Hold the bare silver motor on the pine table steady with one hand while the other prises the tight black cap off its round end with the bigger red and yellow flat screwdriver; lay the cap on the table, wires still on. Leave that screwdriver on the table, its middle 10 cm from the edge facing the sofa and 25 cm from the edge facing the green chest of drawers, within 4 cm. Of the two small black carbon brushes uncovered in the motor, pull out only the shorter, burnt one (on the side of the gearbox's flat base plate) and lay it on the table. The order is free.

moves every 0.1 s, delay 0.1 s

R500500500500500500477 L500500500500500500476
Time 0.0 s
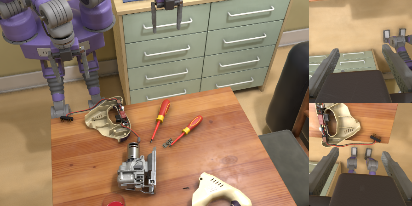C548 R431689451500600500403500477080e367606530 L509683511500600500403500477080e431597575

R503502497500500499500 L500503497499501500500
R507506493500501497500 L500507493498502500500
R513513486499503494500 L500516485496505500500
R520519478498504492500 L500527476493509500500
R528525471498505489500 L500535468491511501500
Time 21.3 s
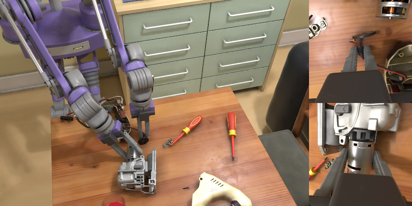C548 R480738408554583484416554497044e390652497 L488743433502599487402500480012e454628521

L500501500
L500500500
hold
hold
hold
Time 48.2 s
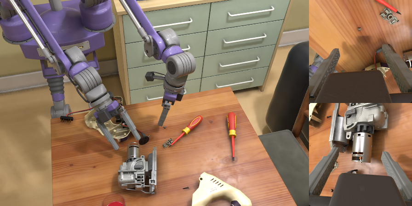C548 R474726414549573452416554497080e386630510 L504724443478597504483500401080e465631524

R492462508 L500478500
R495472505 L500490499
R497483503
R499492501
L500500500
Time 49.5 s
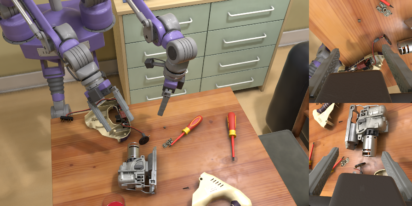C548 R470709417549573452416554497080e379619517 L504713444478597504483500401080e464627527

done
